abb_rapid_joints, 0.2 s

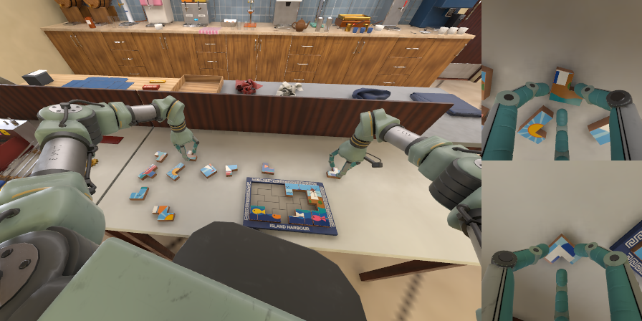R joints 84 23 -97 49 -117 94 65, 648 -236 46, 0 0 -100, -39 92 0, 42, tips 0 -29 146, 25 15 147, -25 14 146. L joints 86 57 -105 77 -113 85 -38, 529 441 33, 0 0 -100, 83 -55 0, 43, tips 0 29 146, 25 -15 147, -26 -15 147. Torso joints 356. Base. Head 19 48. Camera 102 27 589, 63 21 -75, 32 -95 0
T_ROB_R: MoveAbsJ [83.5,23.1,-96.9,49.5,-116.8,94.2,65.4], vmax, fine, tool0;
T_ROB_R: g_MoveTo 42.4;
T_ROB_R: Set_thumb [0.0,-29.4,146.4];
T_ROB_R: Set_index [25.2,14.6,146.7];
T_ROB_R: Set_middle [-25.2,14.5,146.4];
T_ROB_L: MoveAbsJ [86.2,56.5,-104.8,77.1,-112.7,85.1,-37.6], vmax, fine, tool0;
T_ROB_L: g_MoveTo 43.1;
T_ROB_L: Set_thumb [0.0,29.5,146.4];
T_ROB_L: Set_index [25.4,-14.7,146.6];
T_ROB_L: Set_middle [-26.0,-14.7,146.5];
Set_torso [356.3];
Set_base [0.0,0.0,0.0];
Set_head [18.8,48.1];

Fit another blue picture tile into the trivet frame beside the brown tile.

T_ROB_R: g_MoveTo 42.3;
T_ROB_R: Set_thumb [0.0,-29.5,146.3];
T_ROB_R: Set_index [25.3,14.5,146.7];
T_ROB_R: Set_middle [-25.1,14.4,146.3];
T_ROB_L: MoveAbsJ [84.7,56.1,-104.5,76.2,-112.5,83.7,-37.4], vmax, fine, tool0;
T_ROB_L: g_MoveTo 43.0;
T_ROB_L: Set_index [24.8,-14.5,146.6];
T_ROB_L: Set_middle [-25.6,-14.4,146.5];
Set_base [-0.1,-0.1,0.0];
